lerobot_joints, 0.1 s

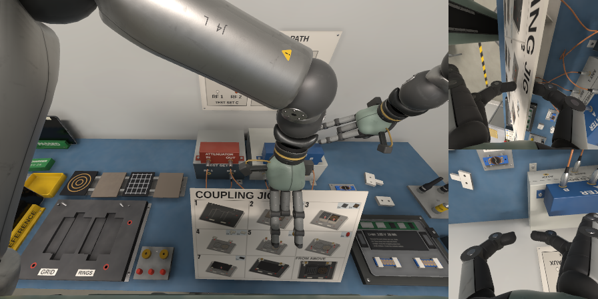R joints 133 70 -127 113 -72 0 42, 548 -409 237, 38 0 -93, 2 100 0, 22, tips 0 -20 129, 23 99 133, 0 19 131, -23 103 129. L joints 130 -9 -110 104 -47 43 29, 325 -127 230, -22 2 -98, 98 -1 -22, 20, tips 0 20 129, 23 -103 129, 0 -18 130, -23 -103 129. Torso joints 725. Base. Head 0 49. Camera 133 -3 648, 66 0 -75, 0 -100 0
{"right_j1.pos": 133.3, "right_j2.pos": 69.9, "right_j3.pos": -126.8, "right_j4.pos": 112.6, "right_j5.pos": -72.0, "right_j6.pos": 0.0, "right_j7.pos": 41.6, "right_grip.pos": 17, "right_thumb_x.pos": 0.0, "right_thumb_y.pos": -20.4, "right_thumb_z.pos": 128.6, "right_index_x.pos": 23.0, "right_index_y.pos": 98.7, "right_index_z.pos": 132.6, "right_middle_x.pos": 0.0, "right_middle_y.pos": 19.3, "right_middle_z.pos": 130.5, "right_ring_x.pos": -23.0, "right_ring_y.pos": 102.6, "right_ring_z.pos": 129.0, "left_j1.pos": 129.9, "left_j2.pos": -9.0, "left_j3.pos": -110.1, "left_j4.pos": 104.0, "left_j5.pos": -47.4, "left_j6.pos": 43.0, "left_j7.pos": 29.3, "left_grip.pos": 16, "left_thumb_x.pos": 0.0, "left_thumb_y.pos": 19.7, "left_thumb_z.pos": 128.9, "left_index_x.pos": 23.0, "left_index_y.pos": -102.7, "left_index_z.pos": 129.2, "left_middle_x.pos": 0.0, "left_middle_y.pos": -18.1, "left_middle_z.pos": 130.3, "left_ring_x.pos": -23.0, "left_ring_y.pos": -102.6, "left_ring_z.pos": 128.9, "t1.pos": 724.6, "forward.pos": 0.0, "left.pos": 0.0, "turn_left.pos": 0.0, "pan.pos": 0.0, "tilt.pos": 48.7}

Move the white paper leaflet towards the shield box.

{"right_j1.pos": 133.3, "right_j2.pos": 69.9, "right_j3.pos": -126.8, "right_j4.pos": 112.6, "right_j5.pos": -72.0, "right_j6.pos": 0.0, "right_j7.pos": 41.5, "right_grip.pos": 17, "right_thumb_x.pos": 0.0, "right_thumb_y.pos": -20.8, "right_thumb_z.pos": 128.7, "right_index_x.pos": 23.0, "right_index_y.pos": 102.3, "right_index_z.pos": 129.2, "right_middle_x.pos": 0.0, "right_middle_y.pos": 19.8, "right_middle_z.pos": 130.7, "right_ring_x.pos": -23.0, "right_ring_y.pos": 102.6, "right_ring_z.pos": 128.9, "left_j1.pos": 129.9, "left_j2.pos": -9.0, "left_j3.pos": -110.1, "left_j4.pos": 104.0, "left_j5.pos": -47.4, "left_j6.pos": 43.1, "left_j7.pos": 29.3, "left_grip.pos": 10, "left_thumb_x.pos": 0.0, "left_thumb_y.pos": 14.7, "left_thumb_z.pos": 128.9, "left_index_x.pos": 23.0, "left_index_y.pos": -102.8, "left_index_z.pos": 129.3, "left_middle_x.pos": 0.0, "left_middle_y.pos": -14.1, "left_middle_z.pos": 130.3, "left_ring_x.pos": -23.0, "left_ring_y.pos": -102.3, "left_ring_z.pos": 128.8, "t1.pos": 724.6, "forward.pos": -0.2, "left.pos": 0.1, "turn_left.pos": 0.0, "pan.pos": 0.0, "tilt.pos": 48.7}
